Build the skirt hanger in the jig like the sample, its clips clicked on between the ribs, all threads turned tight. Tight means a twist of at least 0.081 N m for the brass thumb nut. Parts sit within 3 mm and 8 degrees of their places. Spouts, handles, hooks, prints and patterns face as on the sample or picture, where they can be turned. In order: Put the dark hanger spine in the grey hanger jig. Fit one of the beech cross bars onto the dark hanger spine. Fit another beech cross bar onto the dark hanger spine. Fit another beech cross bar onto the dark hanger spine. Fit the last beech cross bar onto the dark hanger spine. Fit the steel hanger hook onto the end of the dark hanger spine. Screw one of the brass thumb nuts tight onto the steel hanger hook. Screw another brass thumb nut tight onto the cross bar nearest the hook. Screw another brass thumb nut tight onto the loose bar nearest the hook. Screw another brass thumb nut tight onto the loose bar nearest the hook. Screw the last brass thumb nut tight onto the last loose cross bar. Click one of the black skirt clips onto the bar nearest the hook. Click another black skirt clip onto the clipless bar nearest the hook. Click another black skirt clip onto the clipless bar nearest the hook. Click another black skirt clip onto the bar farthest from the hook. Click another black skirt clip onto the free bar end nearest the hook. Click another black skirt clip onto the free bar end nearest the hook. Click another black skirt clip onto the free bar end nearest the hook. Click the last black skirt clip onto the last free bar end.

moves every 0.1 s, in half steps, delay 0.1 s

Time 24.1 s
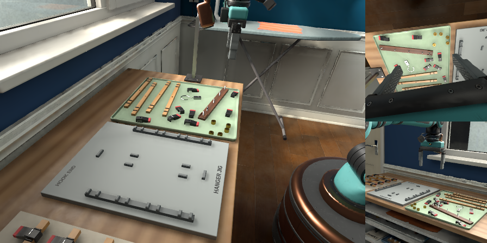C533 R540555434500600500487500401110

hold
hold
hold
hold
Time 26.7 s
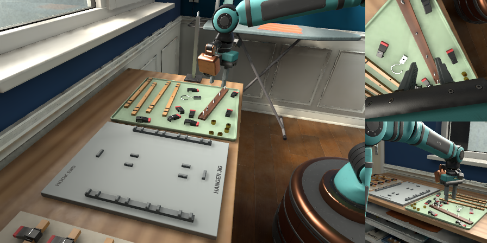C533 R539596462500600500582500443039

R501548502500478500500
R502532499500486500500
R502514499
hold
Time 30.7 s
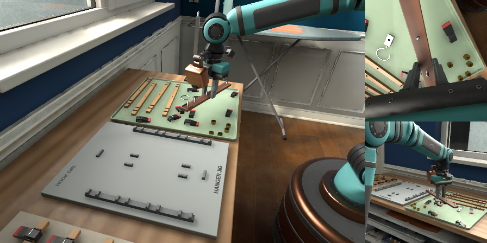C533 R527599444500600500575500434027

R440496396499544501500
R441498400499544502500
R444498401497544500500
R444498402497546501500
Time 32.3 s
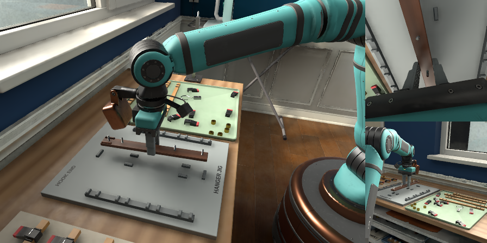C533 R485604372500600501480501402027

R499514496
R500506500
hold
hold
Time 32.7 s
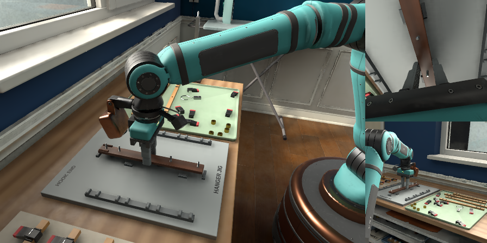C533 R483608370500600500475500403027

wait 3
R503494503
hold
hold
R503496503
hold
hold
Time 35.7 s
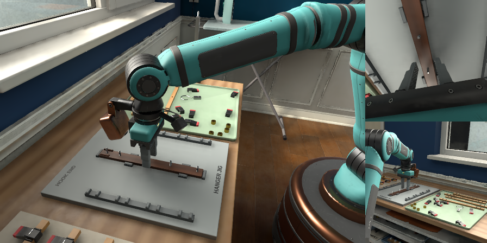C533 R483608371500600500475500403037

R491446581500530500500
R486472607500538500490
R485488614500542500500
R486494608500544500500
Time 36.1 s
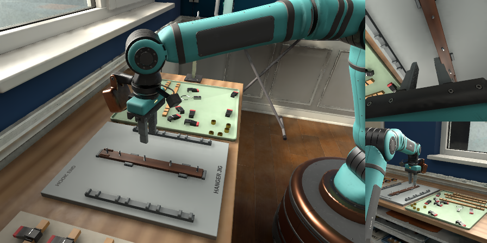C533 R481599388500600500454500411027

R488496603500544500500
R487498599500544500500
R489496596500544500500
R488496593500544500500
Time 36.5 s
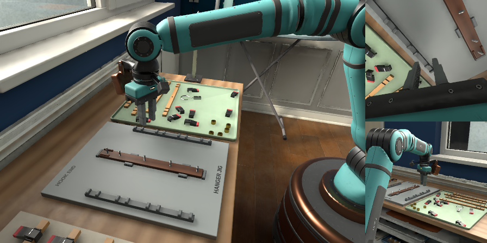C533 R478599403500600500434500425027

R488496593501544501500
R489498591503544500500
R490498589503544500500
R489496590500544500500
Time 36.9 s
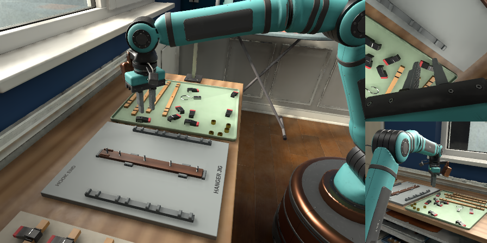C533 R476599420500600500416500446027

R489496589500544500500
R489496591500544500500
R489498593500544500500
R488498595500544500500
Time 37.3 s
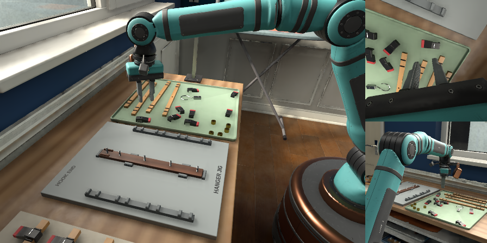C533 R474599436500600500404500471027

R486498600502544501500
R486500603502542500500
R487506609500542500500
R486514601500538500500
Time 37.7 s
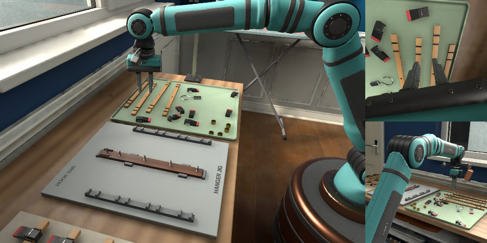C533 R470600456500600500400500501027

R489524586500532500500
R492528561502524500500
R496530537502516500500
R501520516
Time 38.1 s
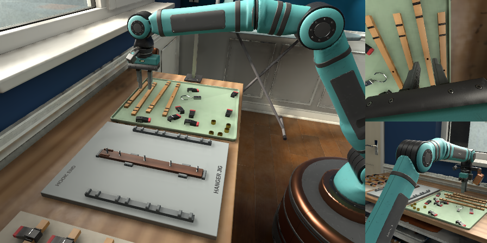C533 R469604469500600500401500517027

R501510504500504502500
hold
R502496498
hold
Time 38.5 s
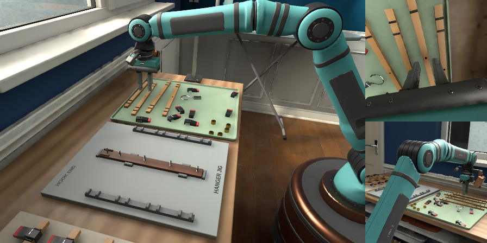C533 R469606470499600500402499520027

hold
hold
hold
R501498496
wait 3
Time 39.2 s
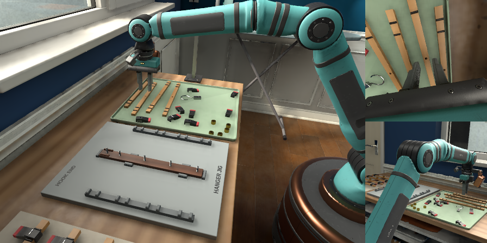C533 R468606469499600500402499520027

R502504498
R502512498
R500522498
R500528498
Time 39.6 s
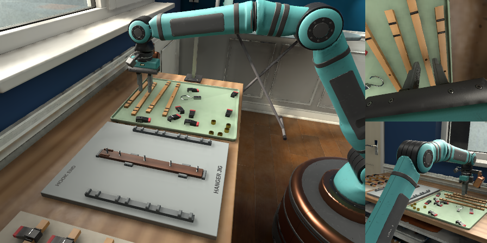C533 R468608469499600500402499520027

R502530500
R502528500
R502520500
R502514500
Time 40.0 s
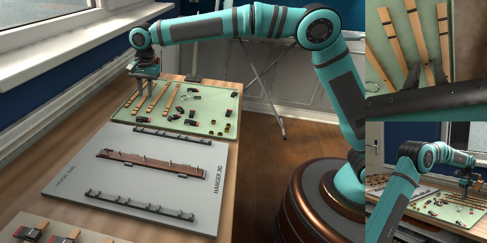C533 R468614469500600500402500520027

hold
hold
hold
R502496498500500498473
hold
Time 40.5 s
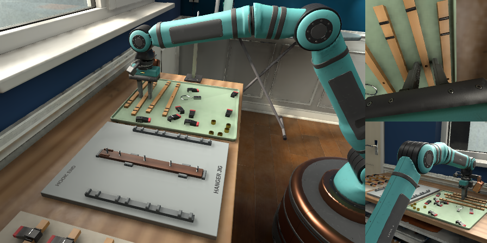C533 R468615469499600500402499520027

R500498498500500500500
hold
R502496500
R502484500
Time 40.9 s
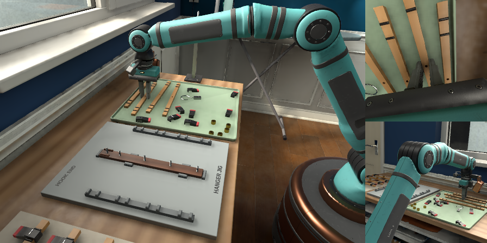C533 R468615469500600500402500520014

R502468498
R501440484
R499422464
R498422429
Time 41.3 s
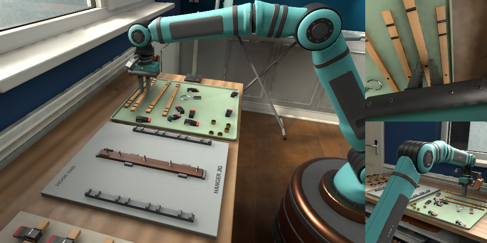C533 R468609468500600500402500520014

R496440399500502500500
R496462376
R494478369500502500500
R493488367500502500500
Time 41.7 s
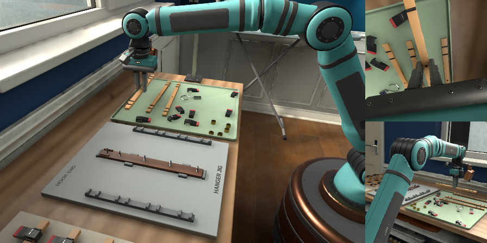C533 R467599450500600500402500521014

R492494367
R494498366498502500500
R493498366498502500500
R495498366
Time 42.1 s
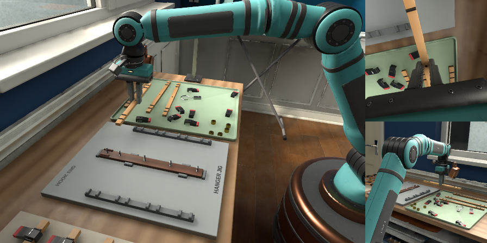C533 R466598426500600501402500522014

R495496366500502500500
R494496366500504500500
R494498368
R494500370
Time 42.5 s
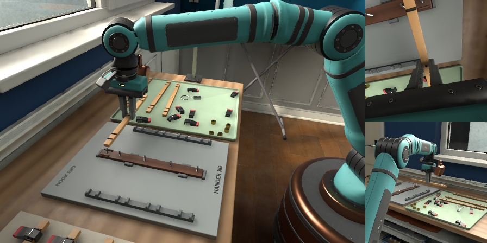C533 R464598399500600501403500524014

R494502376
R494510392498502500500
R495520415
R499522447
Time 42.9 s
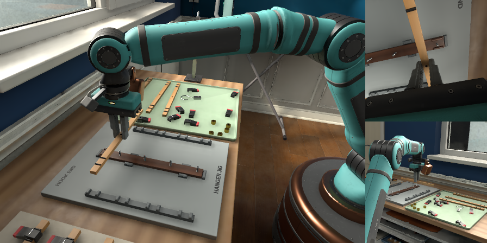C533 R463600380500600501403500525014

R501520473
hold
hold
hold
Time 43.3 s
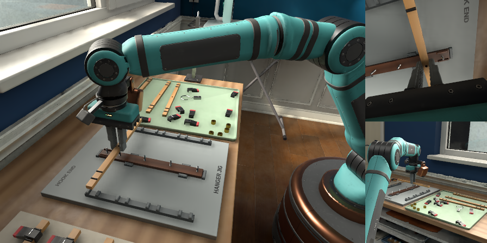C533 R462604375500600500403500525014

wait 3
R501498504
hold
hold
R503496503
hold
hold
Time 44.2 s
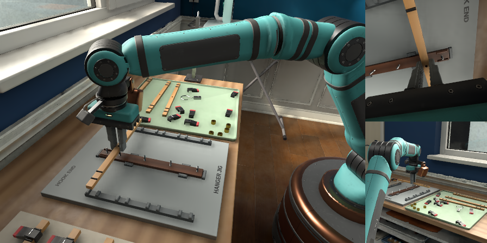C533 R462604375500600500403500525014

hold
R502500501
R502504501
R502508501
R502510501
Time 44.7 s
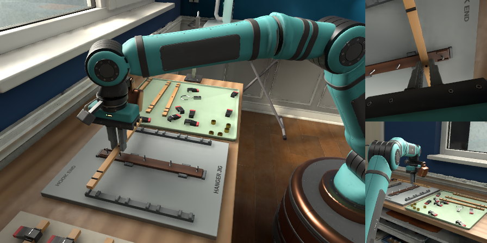C533 R462604375500600500403500525014

R502510501
R502508501
R502508501
R502508501
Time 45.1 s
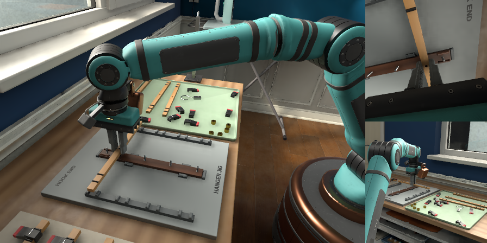C533 R462607375500600500403500525014

R502508501
R502508501
R500508502
R500508502
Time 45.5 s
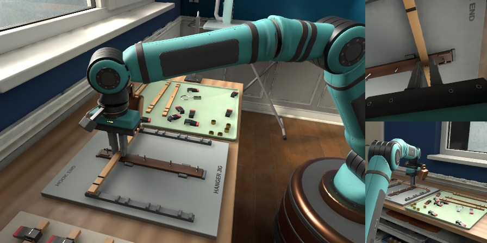C533 R463609375500600500403500525014

hold
R502500501
hold
hold
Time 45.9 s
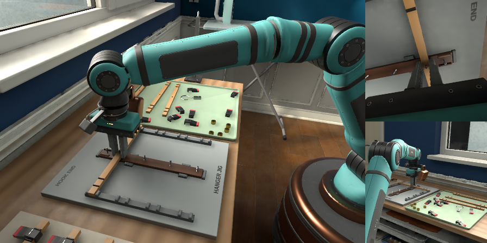C533 R462610375500600500403500525014

R502498501500500500510
R502498501500500500509
hold
hold
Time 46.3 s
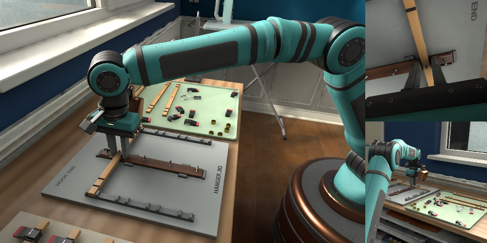C533 R462610375500600500403500525023

R502490501
R502478501
R505460511
R511440528
R521440557500498500500
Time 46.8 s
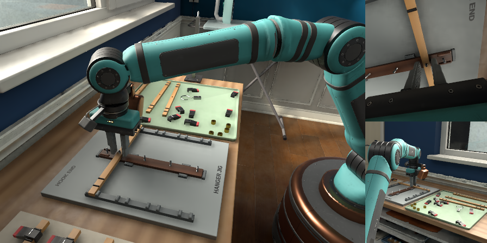C533 R463607376500600500403500525023

R532454585
R539476608500498500504
R543490617500498500500
R544494619
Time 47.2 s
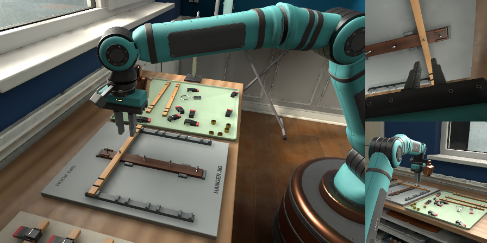C533 R467600389500600500403500524027

R543496617500498500500
R543498619500498500500
R542498619
R544498619502498500500
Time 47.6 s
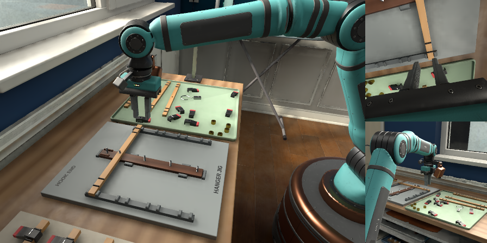C533 R475599410500600500403500523027

R544496619502496500500
R543496619
R544496619
R545496617500498500500
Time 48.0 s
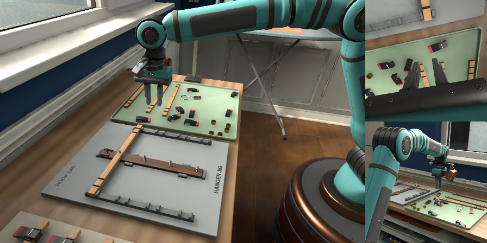C533 R482599431500600500402500521027

R543498618
R542502616500498500500
R541506614502498500500
R536516601502498500500
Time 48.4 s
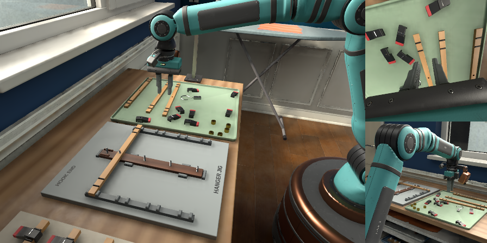C533 R491600455500600499402500520027

R530526582
R521530557
R514526532
R507518513
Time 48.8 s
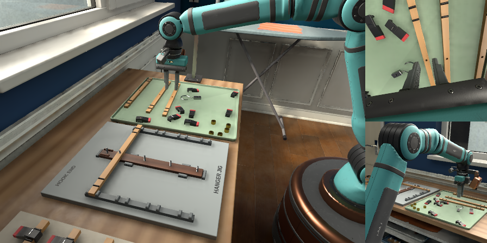C533 R495604468500600500402500519027

hold
R502502498500498500500
hold
hold
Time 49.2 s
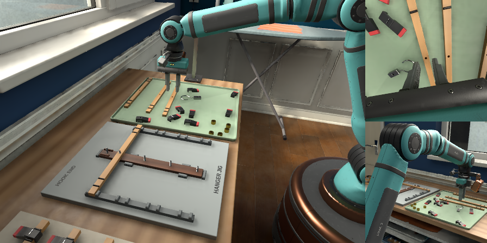C533 R496606470500600500402500519027

hold
hold
hold
R501498496
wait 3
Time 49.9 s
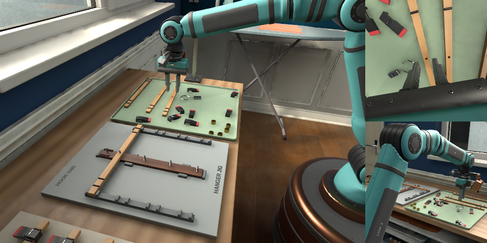C533 R496607470500600500402500518027

R502508498
R502520498
R502534498
R502538500
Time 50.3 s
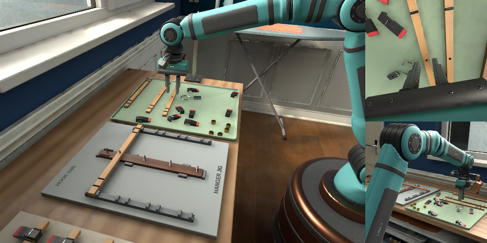C533 R496609469500600500402500518027

R502532500
R502520500
hold
R502502498
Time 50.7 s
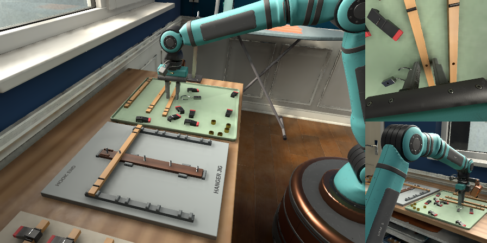C533 R496615469500600500402500518027

hold
hold
hold
R502496500500500500473
hold
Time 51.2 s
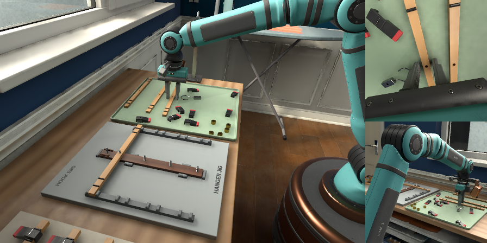C533 R496615469500600500402500518027

hold
hold
R500496500
R500484500
R502470498
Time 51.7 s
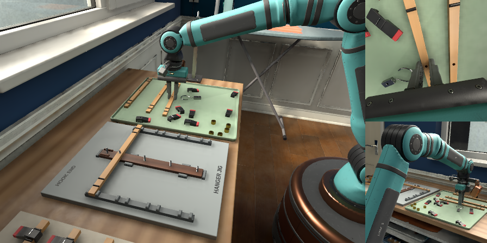C533 R496615469500600500402500518014

R499442486
R496424468500502502500
R491424437
R487440409500502500500
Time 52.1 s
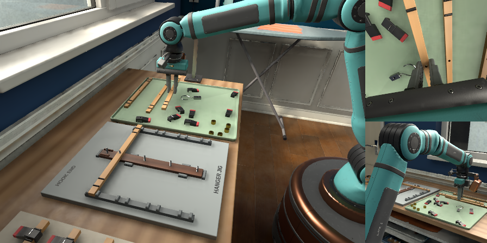C533 R495604464500600500402500519014

R484460385
R482476377500502500500
R484488375500502500500
R481494375
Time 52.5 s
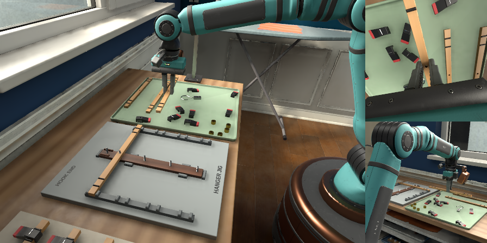C533 R492599446500600500402500520014

R480496373498502500500
R480498373498504500500
R482496375
R483498375
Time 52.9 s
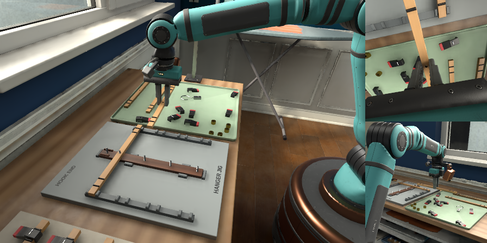C533 R488598424500600500402500522014

R482498375500502500500
R482498375
R482498377498502500500
R482498377498502500500
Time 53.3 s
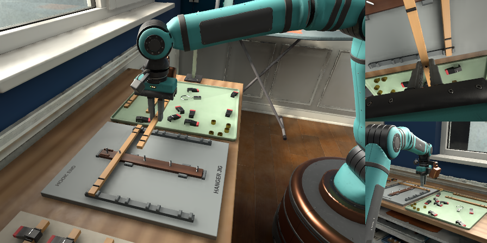C533 R485598401500600501403500523014

R482498379
R482504383500502500500
R486512400
R489520422498502500500
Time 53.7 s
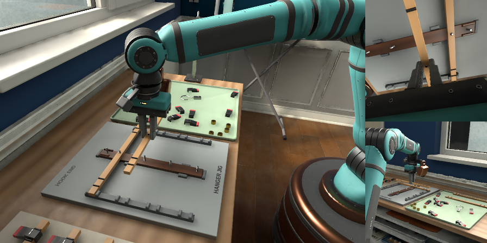C533 R481600377500600501403500524014

R494524452
R498520476
R500512492
hold
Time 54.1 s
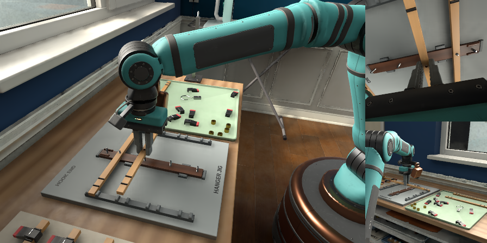C533 R480603371500600500403500525014

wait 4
R503498503
R503496505
hold
hold
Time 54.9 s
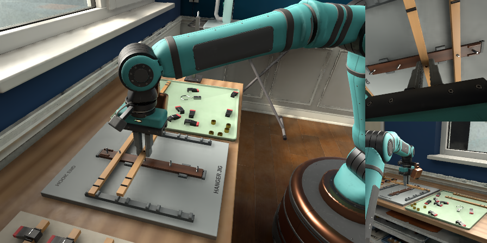C533 R480604371500600500403500525014

hold
R500498502
R500502502
R502506501
R502508501
